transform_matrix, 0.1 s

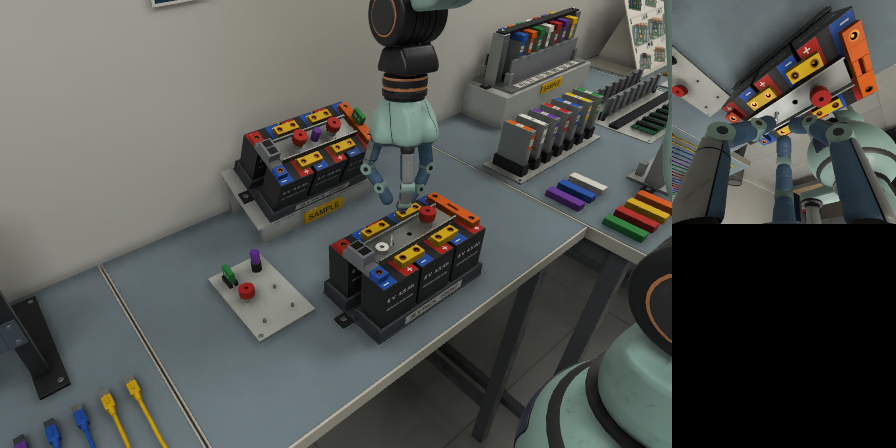R 355 -12 176, -15 11 -98, -93 -35 10, 17, tips 0 -19 145, 13 7 144, -13 7 144. Base. Camera -11 444 584, 59 -52 -62, -67 -74 -1
matrix: 0.334 -0.931 -0.147 0.355 -0.930 -0.351 0.109 -0.012 -0.153 0.101 -0.983 0.176; gripper: 0.017; thumb: 0.000 -0.019 0.145; index: 0.013 0.007 0.144; middle: -0.013 0.007 0.144
base: 0.000 0.000 0.000

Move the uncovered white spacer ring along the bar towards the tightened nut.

matrix: 0.339 -0.926 -0.167 0.350 -0.924 -0.361 0.126 0.003 -0.177 0.111 -0.978 0.171; gripper: 0.027; thumb: 0.000 -0.022 0.146; index: 0.019 0.011 0.147; middle: -0.019 0.011 0.147
